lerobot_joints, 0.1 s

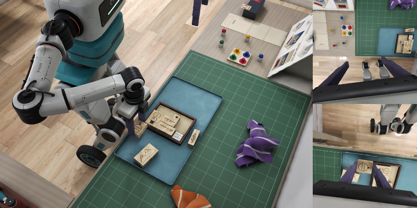R joints 96 76 -94 119 -88 90 -125, 377 -343 899, 0 0 -100, 19 98 0, 58. L joints 128 21 -104 78 -56 98 -125, 470 102 1119, 0 0 -100, 0 -100 0, 128. Torso joints 321. Camera 667 -908 1865, -21 56 -80, 94 35 0
{"right_j1.pos": 96.0, "right_j2.pos": 75.5, "right_j3.pos": -94.5, "right_j4.pos": 119.3, "right_j5.pos": -88.0, "right_j6.pos": 90.4, "right_j7.pos": -125.4, "right_grip.pos": 45, "left_j1.pos": 127.7, "left_j2.pos": 21.0, "left_j3.pos": -103.6, "left_j4.pos": 77.8, "left_j5.pos": -56.0, "left_j6.pos": 98.4, "left_j7.pos": -124.9, "left_grip.pos": 100, "t1.pos": 320.9}

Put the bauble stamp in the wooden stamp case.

{"right_j1.pos": 95.9, "right_j2.pos": 72.6, "right_j3.pos": -93.4, "right_j4.pos": 116.8, "right_j5.pos": -87.4, "right_j6.pos": 91.2, "right_j7.pos": -110.9, "right_grip.pos": 35, "left_j1.pos": 127.7, "left_j2.pos": 21.0, "left_j3.pos": -103.6, "left_j4.pos": 77.8, "left_j5.pos": -56.0, "left_j6.pos": 98.4, "left_j7.pos": -124.9, "left_grip.pos": 100, "t1.pos": 320.9}
